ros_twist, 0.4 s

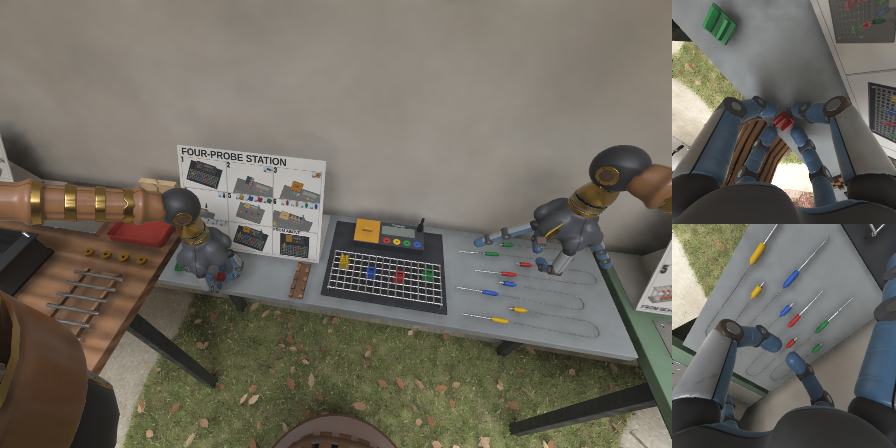R 610 -409 135, 0 0 -100, 100 -5 0, 16, tips 0 -18 163, 146 0 158, 0 18 163, -146 0 158. L 483 409 21, 0 0 -100, 98 19 0, 37, tips 0 29 179, 29 0 179, 0 -28 179, -28 0 179. Base. Camera 112 13 766, 63 11 -77, 17 -99 0

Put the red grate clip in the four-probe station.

right_twist: {linear: {x: 0.000, y: 0.000, z: 0.000}, angular: {x: 0.00, y: 0.00, z: 0.00}}
right_gripper: {position: 0.016}
right_thumb: {thumb_x: 0.000, thumb_y: 0.000, thumb_z: 0.000}
right_index: {index_x: 0.000, index_y: 0.000, index_z: 0.000}
right_middle: {middle_x: 0.000, middle_y: 0.000, middle_z: 0.000}
right_ring: {ring_x: 0.000, ring_y: 0.000, ring_z: 0.000}
left_twist: {linear: {x: 0.000, y: 0.000, z: 0.000}, angular: {x: 0.00, y: 0.00, z: 0.00}}
left_gripper: {position: 0.027}
left_thumb: {thumb_x: 0.000, thumb_y: -0.015, thumb_z: 0.000}
left_index: {index_x: -0.013, index_y: 0.000, index_z: 0.000}
left_middle: {middle_x: 0.000, middle_y: 0.013, middle_z: 0.000}
left_ring: {ring_x: 0.010, ring_y: 0.000, ring_z: 0.000}
cmd_vel: {linear: {x: 0.000, y: 0.000}, angular: {z: 0.000}}
